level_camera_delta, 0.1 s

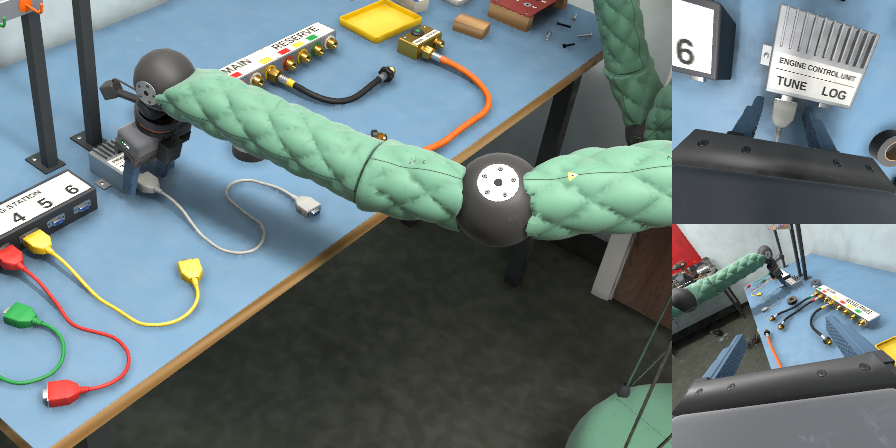R 369 663 1588, -80 30 -53, -53 8 84, 110. L -222 907 1186, -20 97 17, 64 -1 77, 55. Camera 941, 5 63 77, 100 -9 0

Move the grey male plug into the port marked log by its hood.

R501500500500500500500 L498510502500500501500
